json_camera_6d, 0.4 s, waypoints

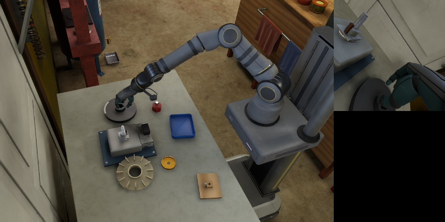R -187 -21 1245, -22 58 79, -94 11 -34, 16, tips 13 19 105, 13 59 106, 5 36 63. Base. Camera 1011, 4 -65 -76
{"arm": {"position": [-0.187, -0.021, 1.245], "rotation": [0.279, 0.807, -0.520, -0.936, 0.107, -0.336], "gripper": 0.016, "thumb": [0.013, 0.019, 0.105], "index": [0.013, 0.059, 0.106], "middle": [0.005, 0.036, 0.063]}, "base": [0.000, 0.000, 0.000]}

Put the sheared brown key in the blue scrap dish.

{"arm": {"position": [-0.171, -0.006, 1.217], "rotation": [0.530, 0.784, -0.324, -0.770, 0.285, -0.570], "gripper": 0.003, "thumb": [0.014, 0.031, 0.102], "index": [0.014, 0.045, 0.103], "middle": [0.005, 0.036, 0.062]}, "base": [0.000, 0.000, 0.000]}
